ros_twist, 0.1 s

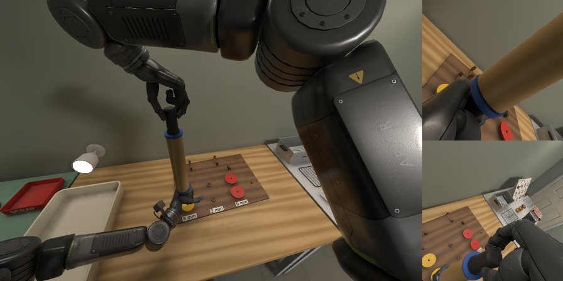R 450 -6 476, -5 2 -100, 38 -92 -3, 23, tips 15 27 124, 24 66 126, 6 65 124, -10 43 56, -22 42 51. L 449 -64 123, 26 -96 -8, -95 -27 15, 5, tips -12 -15 119, 20 -36 71, 6 -35 70, -9 -31 66, -20 -30 63. Base. Head -15 36. Camera 80 -22 647, 78 -21 -59, -26 -97 0

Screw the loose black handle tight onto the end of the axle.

right_twist: {linear: {x: 0.003, y: 0.003, z: -0.005}, angular: {x: -0.01, y: 0.00, z: 0.08}}
right_gripper: {position: 0.009}
right_thumb: {thumb_x: -0.018, thumb_y: -0.130, thumb_z: 0.040}
right_index: {index_x: 0.012, index_y: 0.080, index_z: 0.030}
right_middle: {middle_x: 0.000, middle_y: 0.050, middle_z: 0.020}
right_ring: {ring_x: 0.000, ring_y: 0.000, ring_z: 0.000}
right_little: {little_x: 0.000, little_y: 0.000, little_z: 0.000}
left_twist: {linear: {x: 0.000, y: 0.000, z: 0.000}, angular: {x: 0.00, y: 0.00, z: 0.00}}
left_gripper: {position: 0.007}
left_thumb: {thumb_x: 0.000, thumb_y: 0.000, thumb_z: 0.000}
left_index: {index_x: 0.000, index_y: 0.000, index_z: 0.000}
left_middle: {middle_x: 0.000, middle_y: 0.000, middle_z: 0.000}
left_ring: {ring_x: 0.000, ring_y: 0.000, ring_z: 0.000}
left_little: {little_x: 0.000, little_y: 0.000, little_z: 0.000}
cmd_vel: {linear: {x: 0.000, y: 0.000}, angular: {z: 0.00}}
head: {pan: 0.00, tilt: 0.00}
